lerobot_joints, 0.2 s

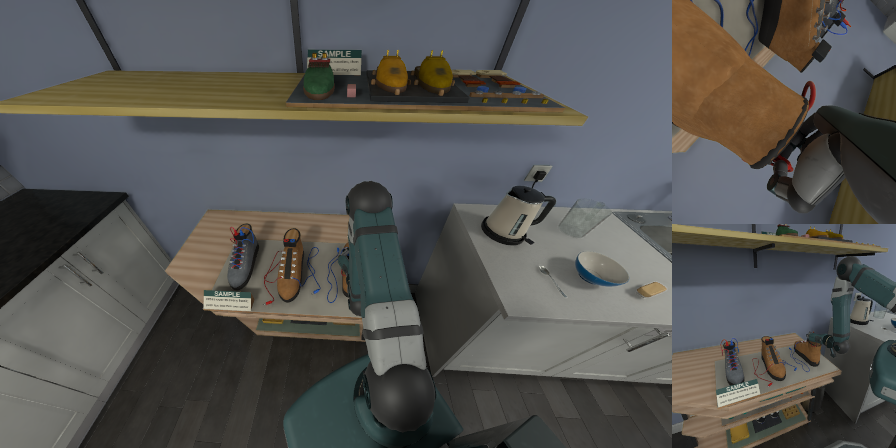R joints 19 57 136 -101 -84, 516 -191 194, 56 -83 -10, 83 55 6, 0, tips 18 35 106, 19 54 109, 7 45 63. Torso joints 743. Base. Head -25 44. Camera 15 138 900, 65 -31 -69, -43 -90 0
{"j1.pos": 19.1, "j2.pos": 57.4, "j3.pos": 135.9, "j4.pos": -100.7, "j5.pos": -83.9, "grip.pos": 0, "thumb_x.pos": 18.1, "thumb_y.pos": 34.5, "thumb_z.pos": 106.4, "index_x.pos": 18.9, "index_y.pos": 54.2, "index_z.pos": 109.1, "middle_x.pos": 6.5, "middle_y.pos": 44.7, "middle_z.pos": 62.9, "t1.pos": 743.4, "forward.pos": 0.0, "left.pos": 0.0, "turn_left.pos": 0.0, "pan.pos": -25.4, "tilt.pos": 43.5}

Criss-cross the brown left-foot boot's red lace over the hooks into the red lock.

{"j1.pos": 19.0, "j2.pos": 57.4, "j3.pos": 135.9, "j4.pos": -100.7, "j5.pos": -83.8, "grip.pos": 0, "thumb_x.pos": 19.1, "thumb_y.pos": 39.0, "thumb_z.pos": 103.9, "index_x.pos": 19.9, "index_y.pos": 48.7, "index_z.pos": 106.1, "middle_x.pos": 6.5, "middle_y.pos": 44.7, "middle_z.pos": 63.0, "t1.pos": 743.4, "forward.pos": 0.0, "left.pos": 0.0, "turn_left.pos": 0.0, "pan.pos": -25.3, "tilt.pos": 43.5}
